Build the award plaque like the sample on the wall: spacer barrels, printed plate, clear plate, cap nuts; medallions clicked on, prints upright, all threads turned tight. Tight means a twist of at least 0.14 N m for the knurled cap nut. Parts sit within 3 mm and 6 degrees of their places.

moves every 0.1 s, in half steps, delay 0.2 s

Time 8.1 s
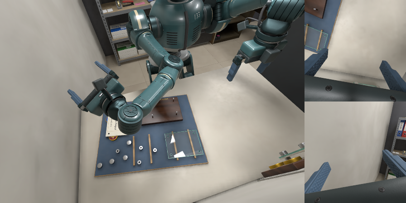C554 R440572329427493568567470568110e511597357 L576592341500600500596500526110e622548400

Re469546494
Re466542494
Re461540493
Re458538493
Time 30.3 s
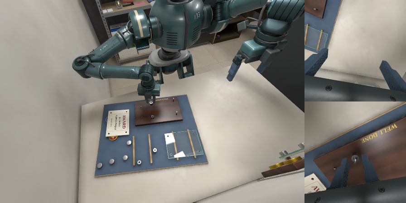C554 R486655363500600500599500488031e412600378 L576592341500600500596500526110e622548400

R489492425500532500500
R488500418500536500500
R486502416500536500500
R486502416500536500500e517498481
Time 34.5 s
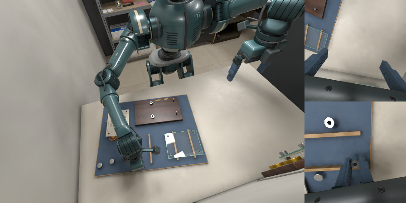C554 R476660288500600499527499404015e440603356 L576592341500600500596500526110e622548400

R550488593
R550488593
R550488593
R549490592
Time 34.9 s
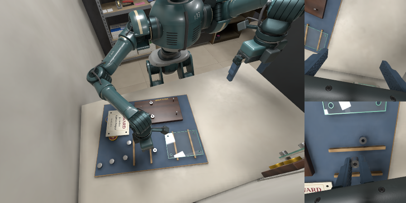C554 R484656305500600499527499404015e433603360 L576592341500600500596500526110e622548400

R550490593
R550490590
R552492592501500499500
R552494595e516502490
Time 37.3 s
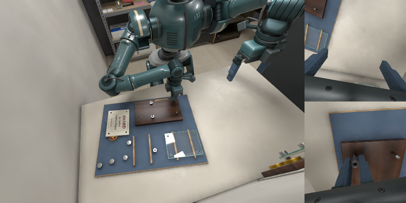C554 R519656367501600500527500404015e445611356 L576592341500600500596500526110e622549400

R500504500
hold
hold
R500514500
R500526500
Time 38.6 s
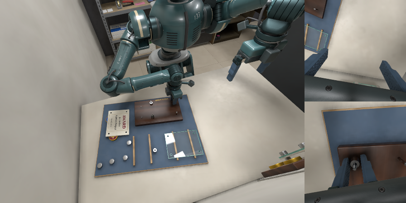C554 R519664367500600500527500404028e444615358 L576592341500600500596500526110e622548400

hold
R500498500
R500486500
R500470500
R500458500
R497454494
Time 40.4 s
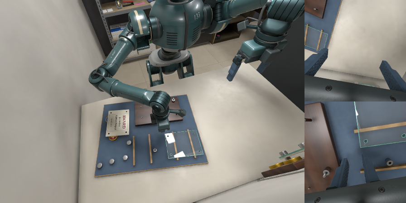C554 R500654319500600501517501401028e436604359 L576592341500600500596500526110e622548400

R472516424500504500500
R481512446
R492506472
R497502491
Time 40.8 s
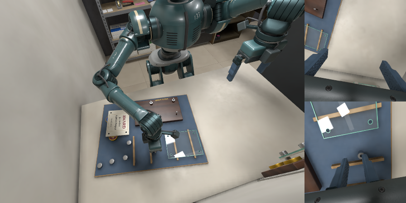C554 R492658299501600501513501401028e442604355 L576592341500600500596500526110e622548400

hold
hold
R501520501
R501538501
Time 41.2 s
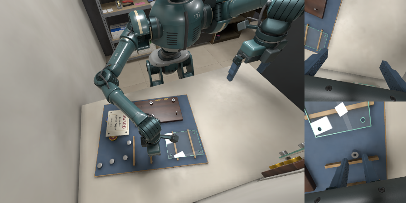C554 R491658298501600500513500401028e442604355 L576592341500600500596500526110e622548400

R500542500
R500538500
R501526501
R500514500
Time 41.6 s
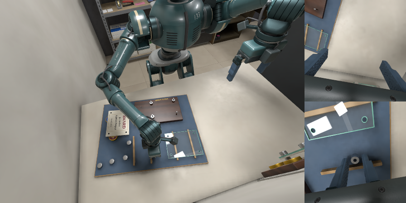C554 R491667298501600500513500401028e443608356 L576592341500600500596500526110e622549400

hold
hold
R500502500499500501472
hold
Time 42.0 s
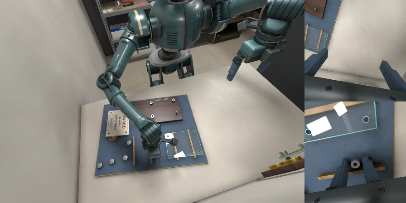C554 R491668298501600500513500401028e443608356 L576592341500600500596500526110e622548400

hold
hold
hold
hold
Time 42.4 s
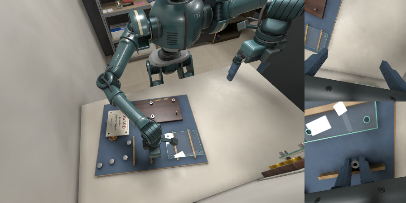C554 R491668298500600500513500401016e443608356 L576592341500600500596500526110e622549400

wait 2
R500498497
R500480497
R503456503
R514450523
R527458546
R540470565
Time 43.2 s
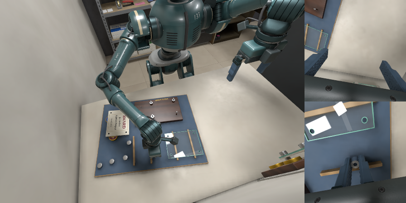C554 R492664298500600500513500401016e443606356 L576592341500600500596500526110e622549400

R549480577
R553484585
R552486583
R552486583
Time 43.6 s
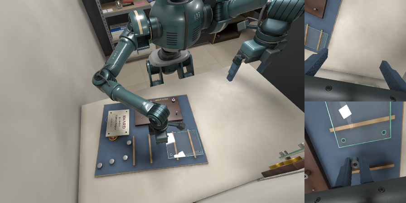C554 R500656312500600499513499401016e440605357 L576592341500600500596500526110e622549400

R552486583
R552486583501500499500
R548486579
R538488563
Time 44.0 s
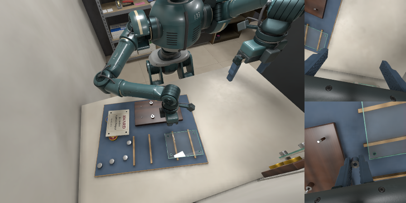C554 R512653330500600499513499401016e442606356 L576592341500600500596500526110e622549400

R527492546
R516496523
hold
R500500500
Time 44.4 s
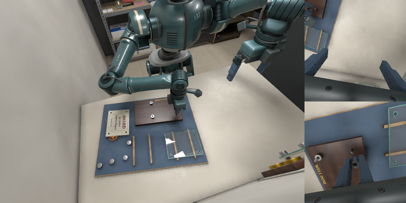C554 R520650344500600500513499401016e447607354 L576592341500600500596500526110e622549400

hold
hold
R499508499
R499518499
R500520500
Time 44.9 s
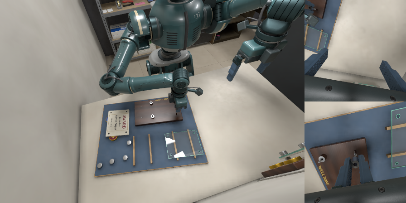C554 R521650345501600500513500401016e447608354 L576592341500600500596500526110e622548400

R500518500
R500514500
R500510500
R500508500
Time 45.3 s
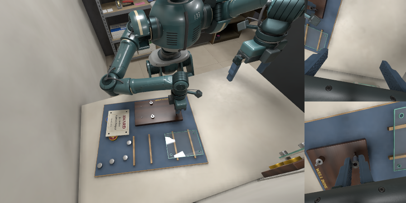C554 R521654345500600500513500401016e447609355 L576592341500600500596500526110e622548400

R500510500
R500510500
R500508500
hold
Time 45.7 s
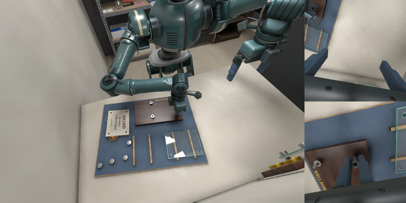C554 R521657345500600500513500401016e447610355 L576592341500600500596500526110e622549400

hold
hold
R500514500 L494506497500490500460
R500526500 L489512494501480499460
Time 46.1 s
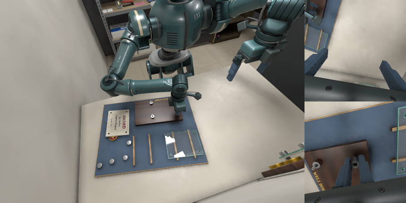C554 R521658345500600500513500401016e447611355 L576592341500600500596500526110e622549400

R500526500 L486514494501476499460
R500520500 L487514495500476500460
R500514500 L489514494500474500460
R500508500500500500512 L486516491500472497460
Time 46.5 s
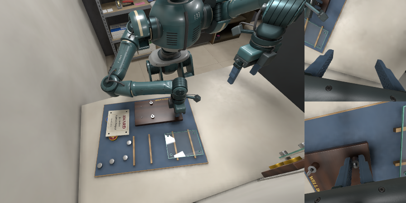C554 R521662345500600500513500401016e447612356 L574595340500600500592500540084e620549399

L483518491500468497460
L480520491501466499460
L480520491501464499460
R500498500 L480520491501464499460
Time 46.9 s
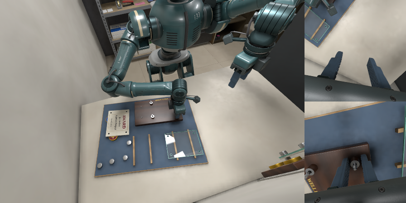C554 R521664345500600500513500401028e447613356 L570599338502600501578498562044e616549396

R500486500 L480520491503464500465
R500470500 L480522491503464500500e479500490
R500458500 L479522492501464499500
R497454494500500500472 L479518492500464500500
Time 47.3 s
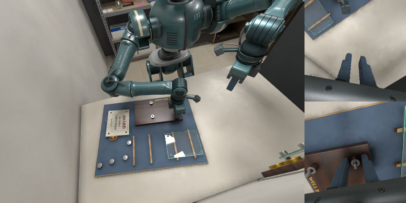C554 R521662345501600500513500401028e447613356 L566603336501600504560496580012e613550394

R484458474500496497500 L480520491500464500500
R470468451500490494500 L482520490501464499500
R458480433502484493500 L479520490503464500500
R449490421502480490500 L479522492503464500500
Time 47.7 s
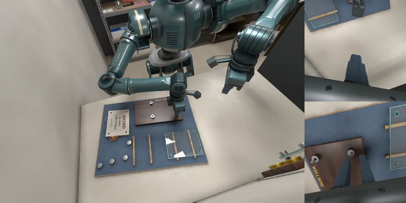C554 R519652341502600500516499401014e445608355 L562608335501600505536495593000e608550392

R445494417502480490500 L480522491503464500500
R445494417502482490500 L480520491500464500500
R447494415502482490500 L480520491500464500500
R448494417500480492500 L479522492503464500500
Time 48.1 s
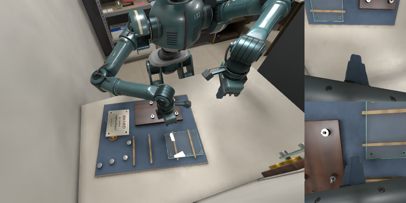C554 R506650322510599502531499405000e436604358 L557613332499600507505493600000e603553389

R447494418500480492500 L478522491503462500500e476506492
R451494423502482490500 L479520490501464501500e479504492
R460494438502484493500 L479518490501464501500
R473496457500488497500 L480520491501464501500
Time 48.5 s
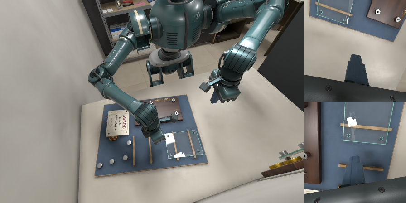C554 R495648306516599505542498409000e436603358 L552617331497600508480492598000e599554387

R486498477 L480520491501464501500
R496500493 L479520490501464501500
R500502500500500500500 L479522490501464501500
L479522490501464501500
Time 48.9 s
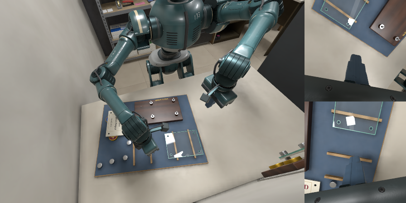C554 R490648298518598507549497413000e439601356 L547622329494599508451490587000e594557385

L479520492501464501500
L480520491500464503500
L479520490500464503500
L479520490501464501500
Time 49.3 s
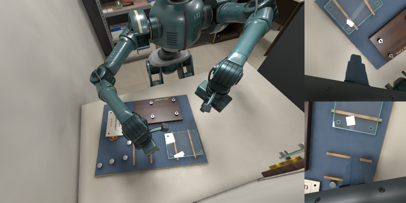C554 R490648298518598507549497413000e439602356 L543627326490599507429488569000e591560383

L479520490501464501500
L479522490500464503500
L479522490499464501500
L480520488500464500500
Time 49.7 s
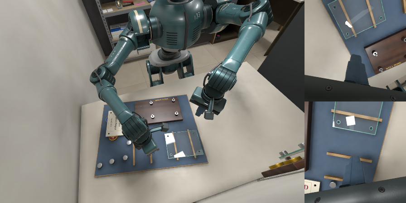C554 R490648298518598507549497413000e439602356 L538632324487599505413486547000e588562382

L479520490501464501500
L480520488500462503500
L480520488500464503500e493518496
L479520490500464503500e496526493
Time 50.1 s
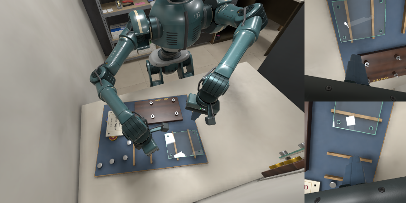C554 R490648298518598507549497413000e439602356 L534636322485599502404485523000e585564381

L480522488499464501500e493520496
L480520488499464501500e487512498
L479520490499464501500e489518497
L479522490500464503500e489520497
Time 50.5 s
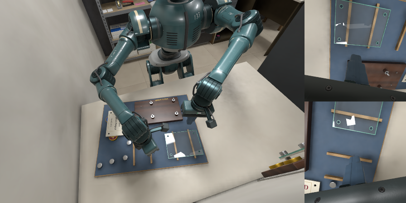C554 R490648298518598507549497413000e439602356 L529640320484599497401484496000e583568380

L485518490500468503500e486512497
L486514491499474501500e490512498
L487512493499478501500e494516497
L490512493499478501500e494514497
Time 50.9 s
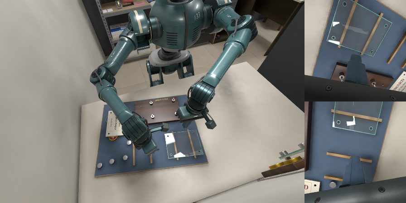C554 R490648298518598507549497413000e439602356 L525644318483598492406482471000e580572379

L489512494499478501500
L489512494499480501500
L493508496500488500500
hold
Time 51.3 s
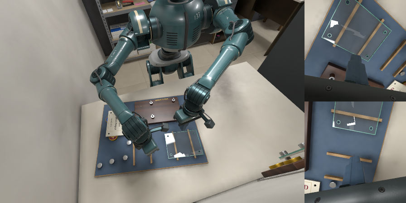C554 R490648298518598507549497413000e439602356 L522647316484598488413480454000e577575379

hold
B500500499
B498498491
B495496477
B491494461
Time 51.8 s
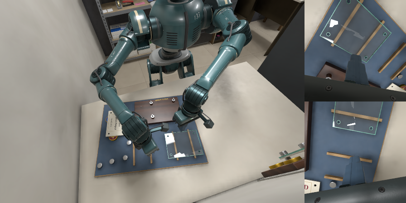C554 R490648298518598507548497413000e439602356 L522648316484598489414481453000e577576379

B488492448
B486491439
B485490434
B485490434
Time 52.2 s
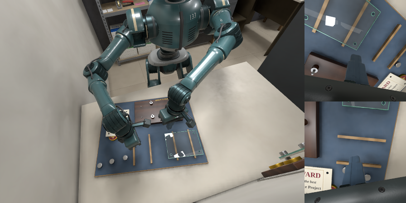C554 R466648307519598504536497407000e420602375 L500648321483598491408481465000e560576376

B486491436
B488492444
B491493457
B494495471
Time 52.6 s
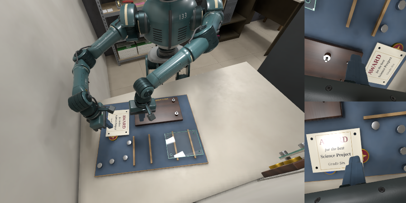C554 R435648325520598501519497402000e405602396 L471648332482598494404481482000e543576375

B497498486
hold
hold
hold
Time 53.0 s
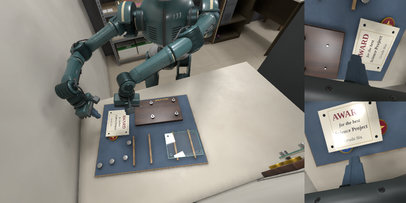C554 R421648337520598499509497400000e397602411 L457648340481598496402481491000e532576376

hold
hold
hold
R501518499 L501524499
R501536499 L503546500e504536493
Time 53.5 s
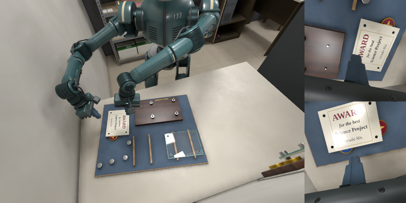C554 R421648336520598499510497401000e398602410 L458648340481598496402481491000e533576376

R501544499 L503554500
R501534499 L503546500
R500520500 L501528501
R499506499 L500508500
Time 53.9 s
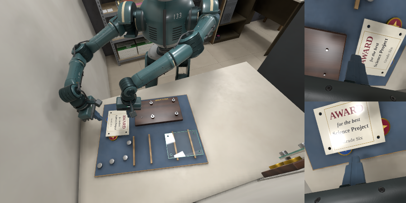C554 R421655336520598499510497401000e398605410 L458657340481598496402481491000e533583375

hold
hold
R503514500 L499514499
R504528499 L499526499
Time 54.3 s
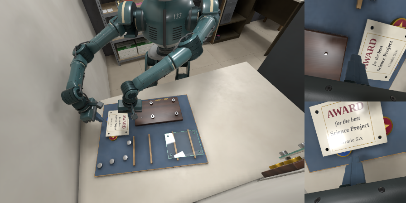C554 R421657336520598499510497401000e398605410 L458659340481598496402481491000e533583375

R504534499 L497534500
R503532500e503508500 L497532500e499534501
R501526501e504510496 L497526500
R503518500 L499518499
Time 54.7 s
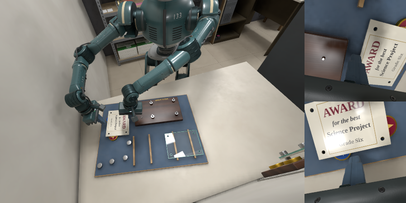C554 R422663336520598499510497401000e399607410 L458665340481598496402481491000e532587376

R506508500 L494508500
R507502502 L493502498
R507500502 L493502498501500501500
R506500500 L494502500
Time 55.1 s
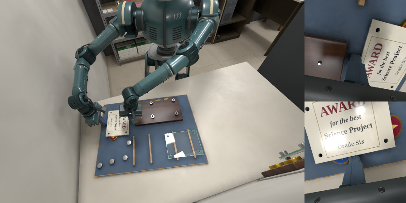C554 R423666336520598499510497401000e400609410 L457668340481598496402481491000e530592377

R506500500501498499500
R506496500 L494496500
R504478499 L494474500
R506456500503500500500 L494448500501502501500
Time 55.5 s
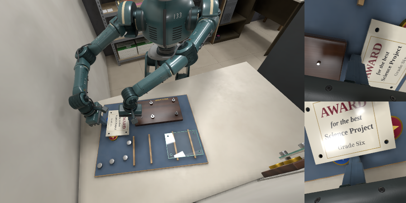C554 R423666336519598500510498401000e400609410 L457668340481598496402481491000e530592377

R514438506503506500500 L503428500503506503500
R522436512503512497500 L513424499503512503500
R538458522503522497500 L527446496503522503500
R553480532501532499500 L540476495501532501500
